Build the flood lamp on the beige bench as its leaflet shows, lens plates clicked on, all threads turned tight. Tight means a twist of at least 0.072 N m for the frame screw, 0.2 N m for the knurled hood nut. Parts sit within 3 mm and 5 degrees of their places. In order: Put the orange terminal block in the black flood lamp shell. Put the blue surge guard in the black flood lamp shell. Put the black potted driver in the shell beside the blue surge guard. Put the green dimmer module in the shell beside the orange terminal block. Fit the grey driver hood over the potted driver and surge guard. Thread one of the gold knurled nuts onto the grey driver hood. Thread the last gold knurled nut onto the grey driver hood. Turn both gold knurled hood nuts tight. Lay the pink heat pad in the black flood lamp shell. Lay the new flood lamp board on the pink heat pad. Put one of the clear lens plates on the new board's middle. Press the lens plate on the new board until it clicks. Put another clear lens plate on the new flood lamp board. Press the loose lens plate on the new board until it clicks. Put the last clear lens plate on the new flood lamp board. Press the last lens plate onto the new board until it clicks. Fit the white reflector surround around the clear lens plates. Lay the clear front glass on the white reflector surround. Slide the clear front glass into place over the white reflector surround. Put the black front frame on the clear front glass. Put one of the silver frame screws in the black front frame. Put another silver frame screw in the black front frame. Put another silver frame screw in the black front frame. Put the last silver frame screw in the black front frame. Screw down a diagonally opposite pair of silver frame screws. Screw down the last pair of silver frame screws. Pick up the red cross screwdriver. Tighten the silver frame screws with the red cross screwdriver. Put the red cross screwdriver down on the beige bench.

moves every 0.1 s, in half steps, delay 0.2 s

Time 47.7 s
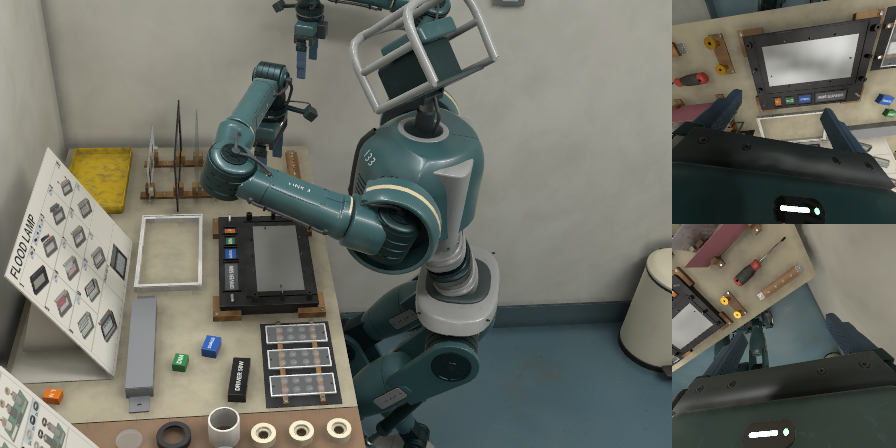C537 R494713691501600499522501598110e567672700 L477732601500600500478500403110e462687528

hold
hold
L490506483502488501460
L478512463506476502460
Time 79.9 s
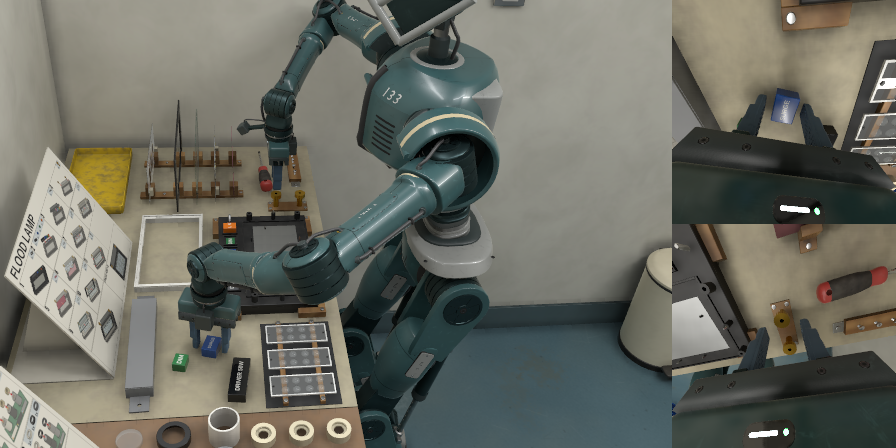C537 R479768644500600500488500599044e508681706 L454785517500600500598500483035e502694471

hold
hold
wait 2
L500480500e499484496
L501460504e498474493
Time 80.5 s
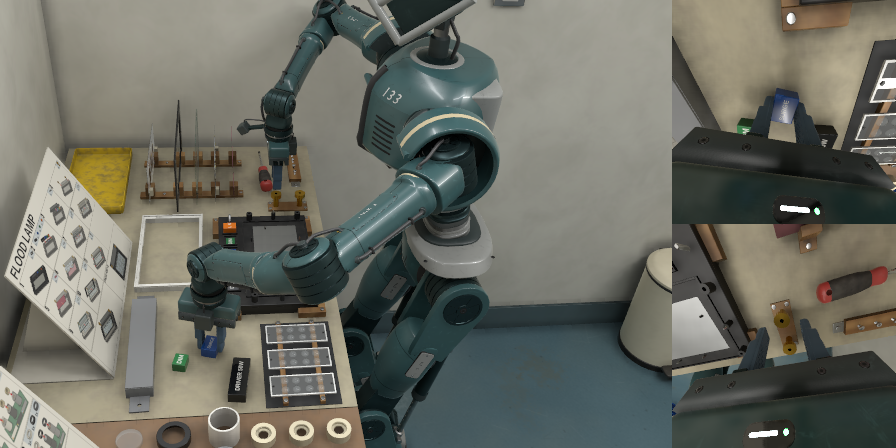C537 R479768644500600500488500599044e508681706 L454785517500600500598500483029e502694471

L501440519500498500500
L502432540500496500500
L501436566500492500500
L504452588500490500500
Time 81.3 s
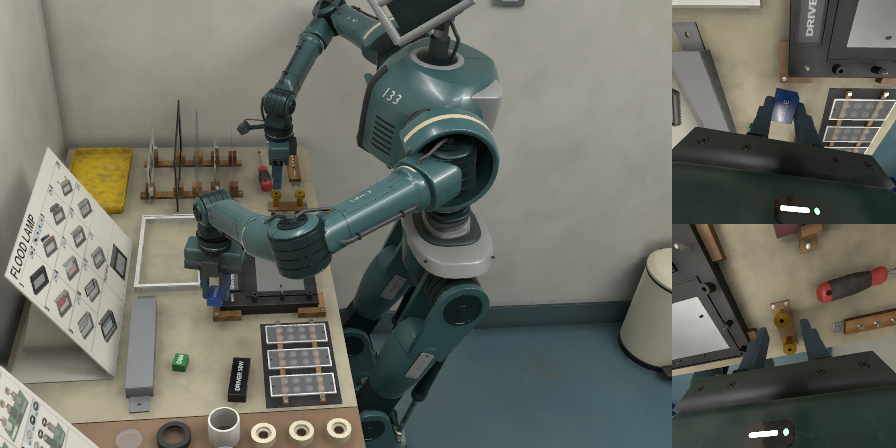C537 R479768644500600500488500599044e508681706 L455767540500600500600500492029e493687480

L505488607500488500500
L505490607500486500500e466502582
L505496607500486500500e471506588
L504502604500488500500e476508591
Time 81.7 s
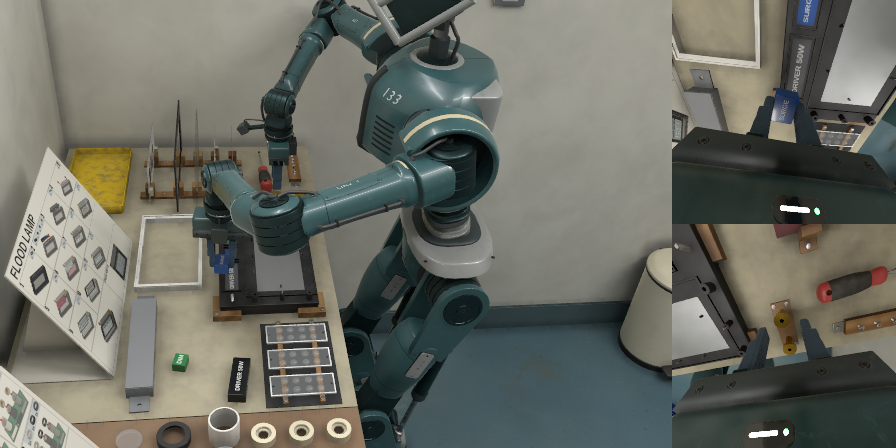C537 R479768644500600500488500599044e508681706 L456764563500600499600500502029e485688496

L506514599500488500500
L503522585501490502500
L502532554501494502500
L501534521
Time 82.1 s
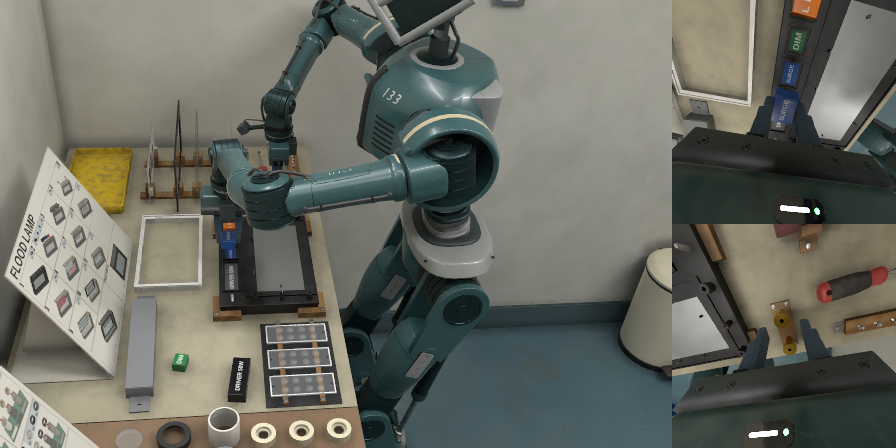C537 R479769644500600500488500599044e508681706 L457767584500600499599500511029e481691514

L499524502500498500500
hold
hold
hold
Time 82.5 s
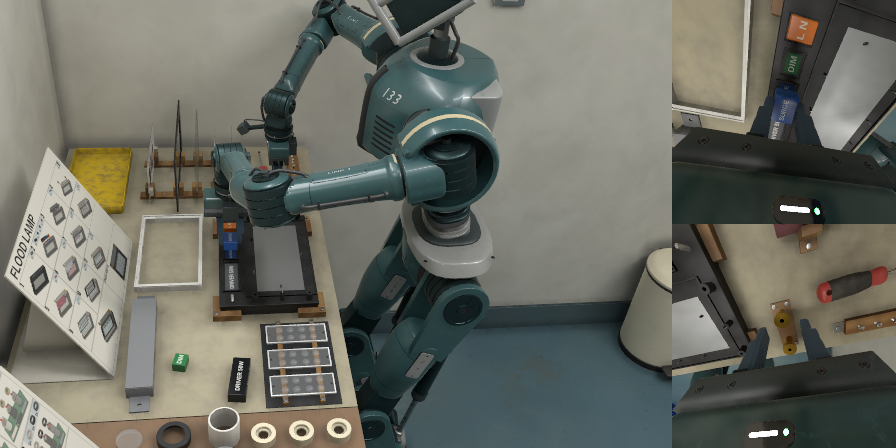C537 R479768644500600500488500599044e508681706 L457771586500600499599500512029e482694518

hold
L500508500
L500516500
L500522500
L500520500
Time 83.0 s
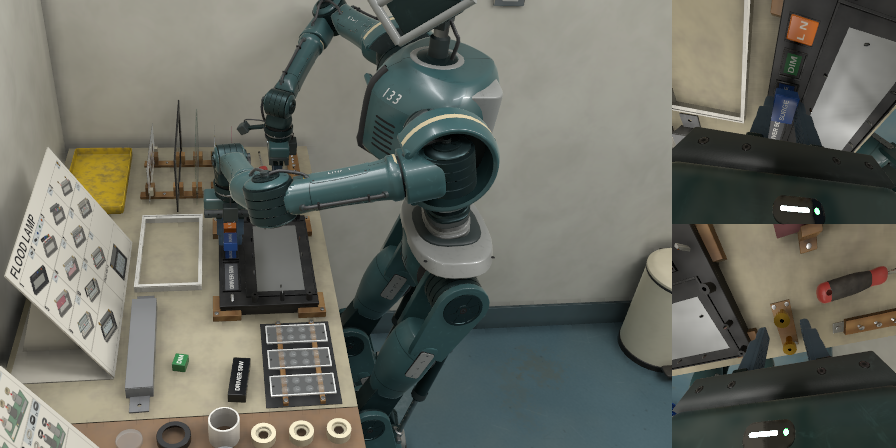C537 R479768644500600500488500599044e508681706 L457773586500600499599500512029e482695518

L502518501
L500514500
L500512500
L500510500
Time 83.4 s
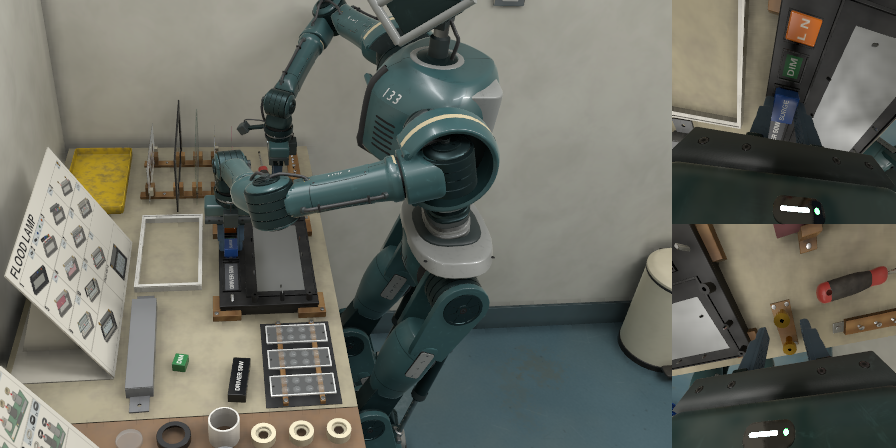C537 R479768644500600500488500599044e508681706 L457776586500600499599500512029e482697519

L500506500
hold
hold
L500502500500500500512
hold
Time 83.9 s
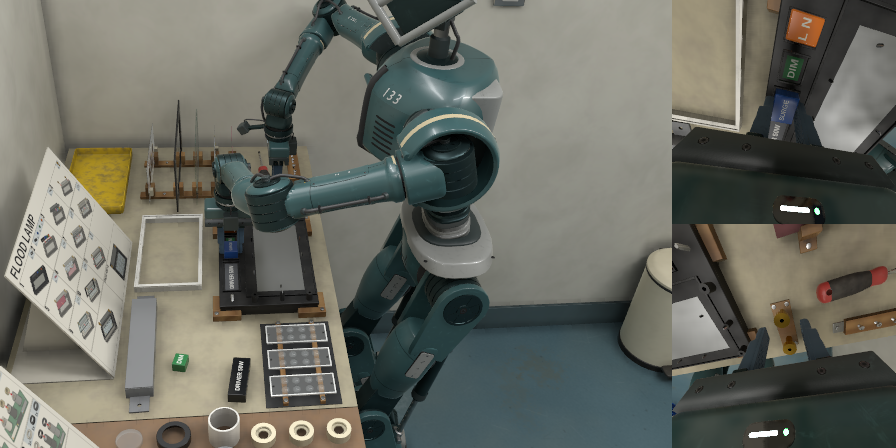C537 R479768644500600500488500599044e508681706 L457778586500600499599500512029e482697519

hold
hold
L500488500
L500470500
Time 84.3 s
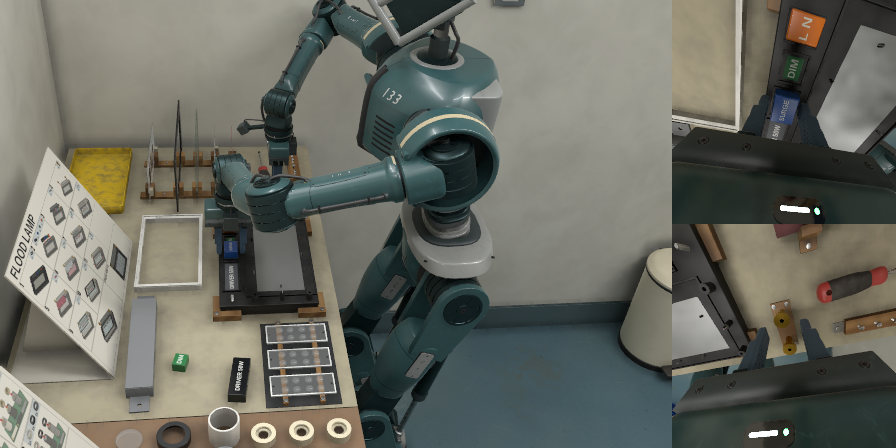C537 R479768644500600500488500599044e508681706 L457778586500600499599500512041e482697519

L502454486500502500513
L506446460
L510454430500502500500
L513470408501504498500
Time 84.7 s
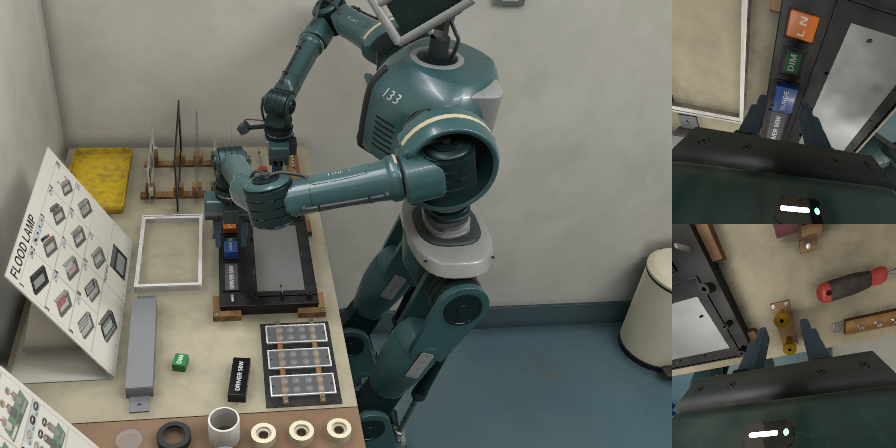C537 R479769644500600500488500599044e508681706 L457770582499600499599501511054e482693514

L515486394501506498500
L516494390
L516500390500504500500
L516504390500506500500
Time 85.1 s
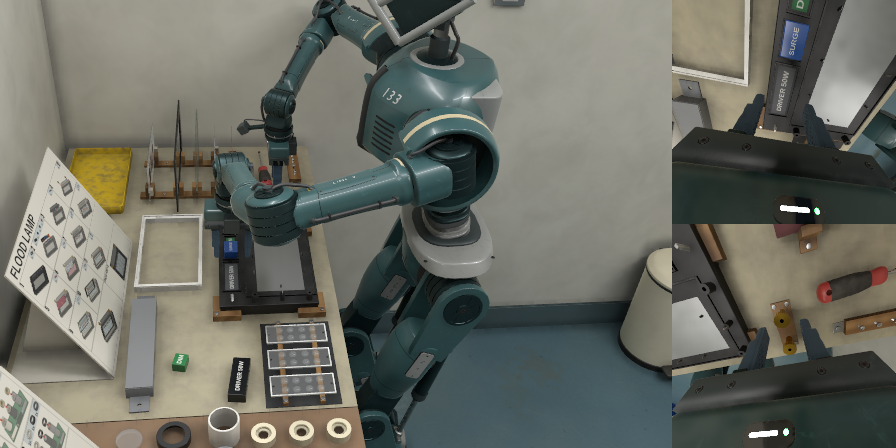C537 R479768644500600500488500599044e508681706 L460765562500600500600500508054e486688494

L516508390
L516510390500504500500
L515514392499506498500
L516518390e559488433
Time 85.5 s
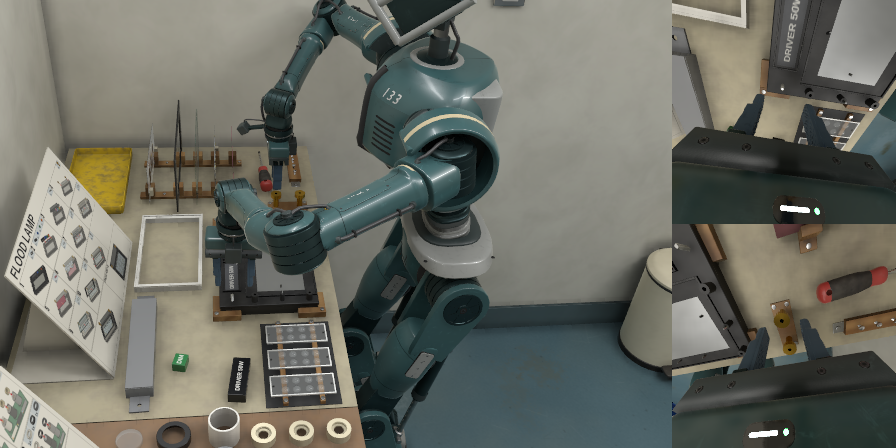C537 R479768644500600500488500599044e508681706 L464767536499600500600501504054e496686475

L515520392500504500500e562486437
L515520392500504500500
L514522396500506500500
L515522401
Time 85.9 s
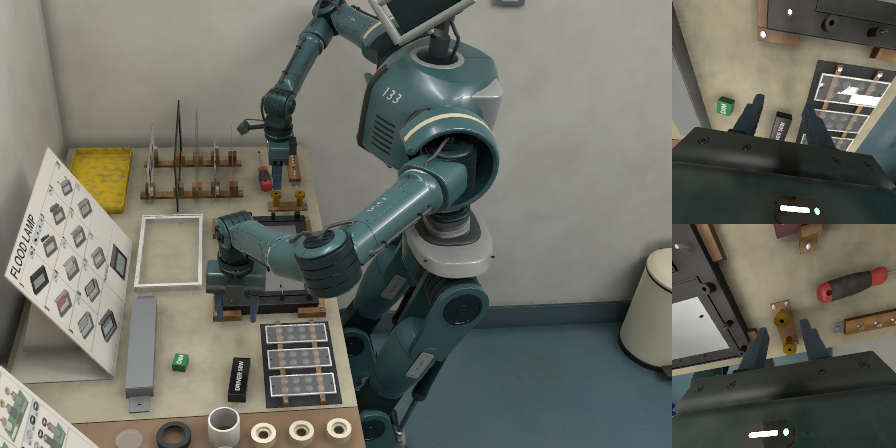C537 R479768644500600500488500599044e508681705 L467771516500600500600500501054e509684462

L512520414500504500500
L510514437
L506508462
L502504484
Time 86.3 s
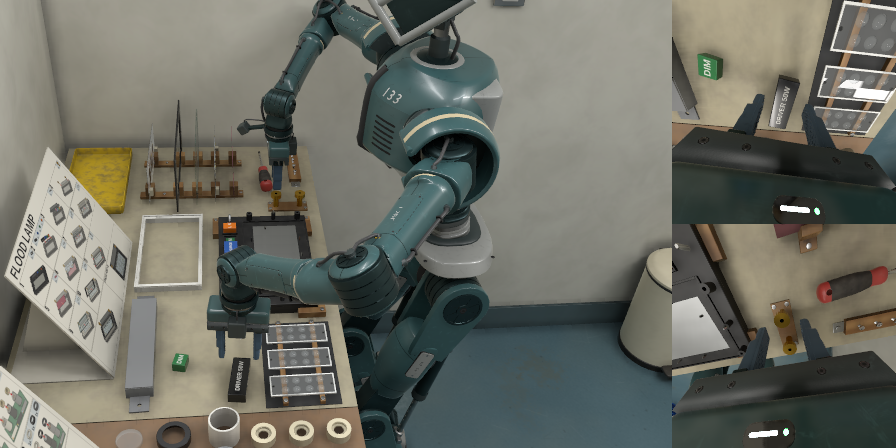C537 R479768644500600500488500599044e508681705 L470775499500600501600500498054e520684455

hold
L501500498
hold
hold
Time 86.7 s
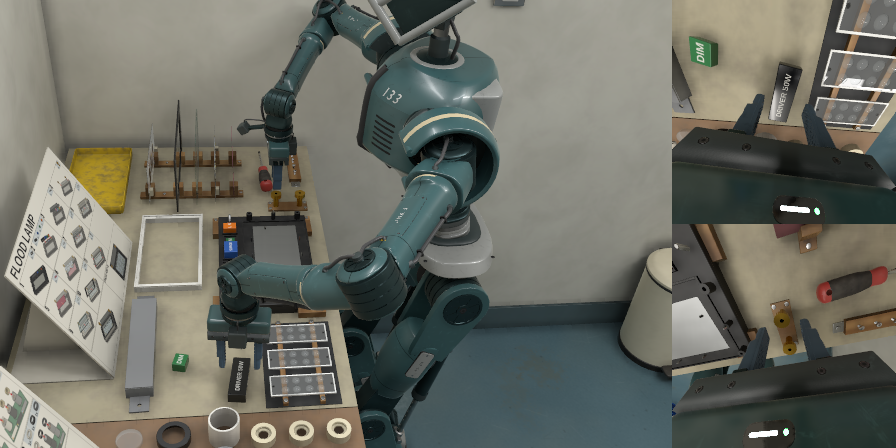C537 R479768644500600500488500599044e508681705 L470775496500600500600500498054e522684454

hold
L498520499
L497540497
L499550498
L501542498
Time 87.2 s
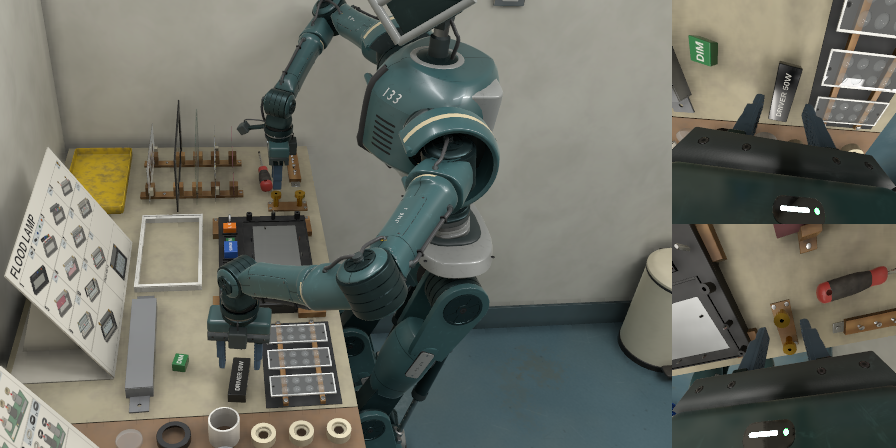C537 R479768644500600500488500599044e508681705 L470779496500600500600500499054e521686455

L500526500
L498510499
hold
L500500500
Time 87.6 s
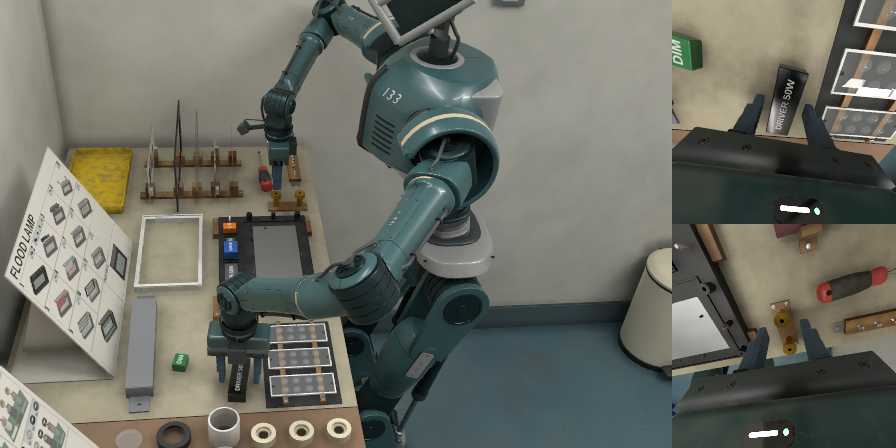C537 R479768644500600500488500599044e508681705 L470785496500600500600500498054e519689456

L500500500498502499467
hold
L500500500500500500500
hold
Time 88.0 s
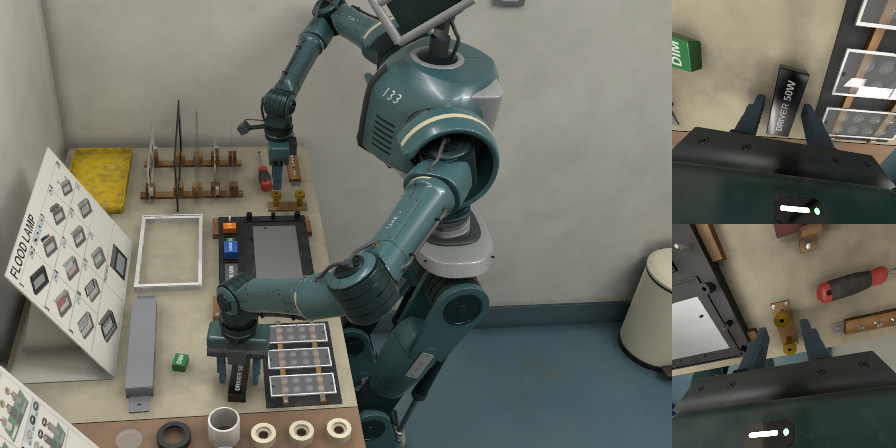C537 R479768644500600500488500599044e508681705 L470785496500600500600500498042e519689456

hold
hold
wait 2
L502480501
L501460504
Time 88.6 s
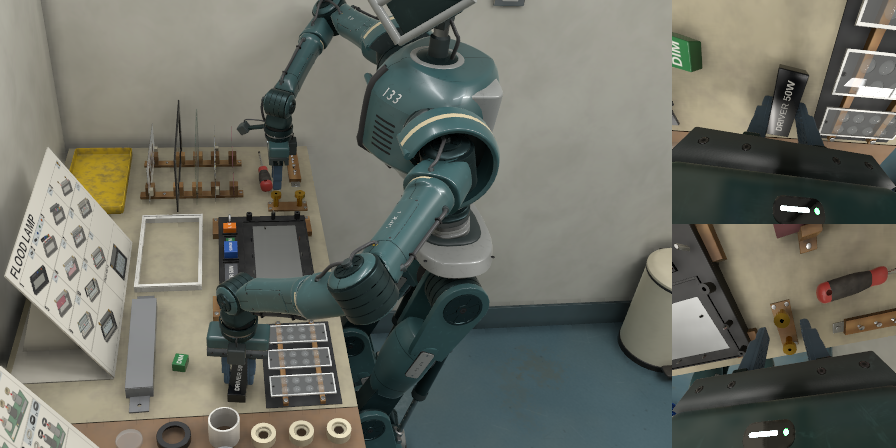C537 R479768644500600500488500599044e508681705 L470785496500600500600500498033e519689456

L495442526e497472497
L491436549500498500500
L489442574500496500500
L487454592500494500500
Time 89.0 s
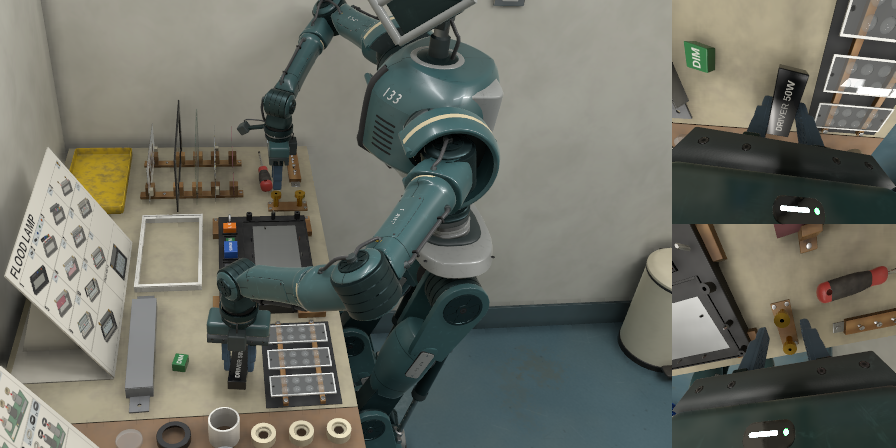C537 R479768644500600500488500599044e508681705 L469773502500600500600500499033e518684456

L486462602500494500500
L484466603500494500500
L486472604500494500500
L485478606500494500500e434498565
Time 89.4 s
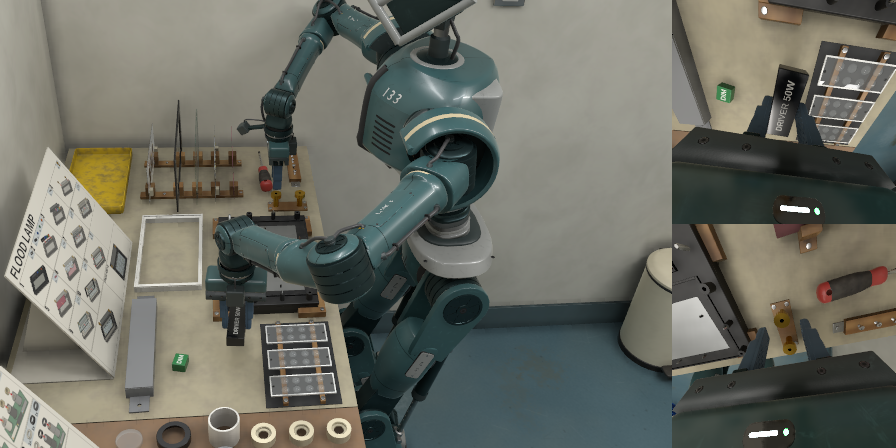C537 R479768644500600500488500599044e508681705 L466766521500600500600500503033e507683463

L485484606502494501500e436500572
L483488605500494500500
L483488605500494500500
L485490606502494501500
